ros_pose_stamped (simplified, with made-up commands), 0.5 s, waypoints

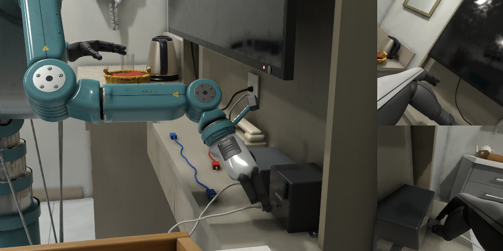R 311 -695 41, 44 -20 -87, -49 -87 -5, 3, tips 14 33 124, 16 58 125, 7 45 63. L 379 137 227, 47 -86 -18, -88 -45 -12, 96, tips 15 12 123, 21 -106 124, 4 -106 125. Base. Camera -257 -1345 405, 51 82 -25, 85 -53 0
right_pose: {position: {x: 0.3112, y: -0.6949, z: 0.0410}, orientation: {x: 0.935, y: -0.251, z: 0.249, w: 0.040}}
right_gripper: {position: 0.0032}
right_thumb: {thumb_x: 0.0138, thumb_y: 0.0334, thumb_z: 0.1238}
right_index: {index_x: 0.0158, index_y: 0.0584, index_z: 0.1252}
right_middle: {middle_x: 0.0068, middle_y: 0.0449, middle_z: 0.0626}
left_pose: {position: {x: 0.3786, y: 0.1371, z: 0.2272}, orientation: {x: 0.637, y: -0.432, z: 0.567, w: 0.294}}
left_gripper: {position: 0.0960}
left_thumb: {thumb_x: 0.0151, thumb_y: 0.0119, thumb_z: 0.1231}
left_index: {index_x: 0.0212, index_y: -0.1056, index_z: 0.1243}
left_middle: {middle_x: 0.0041, middle_y: -0.1062, middle_z: 0.1253}
base: {forward: 0.0000, left: 0.0000, turn_left: 0.000}

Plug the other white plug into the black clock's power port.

right_pose: {position: {x: 0.3225, y: -0.6967, z: 0.0417}, orientation: {x: 0.928, y: -0.272, z: 0.254, w: 0.028}}
right_gripper: {position: 0.0000}
right_thumb: {thumb_x: 0.0225, thumb_y: 0.0665, thumb_z: 0.1087}
right_index: {index_x: 0.0227, index_y: 0.0249, index_z: 0.1067}
right_middle: {middle_x: 0.0068, middle_y: 0.0450, middle_z: 0.0630}
left_pose: {position: {x: 0.3795, y: 0.1369, z: 0.2271}, orientation: {x: 0.637, y: -0.432, z: 0.567, w: 0.294}}
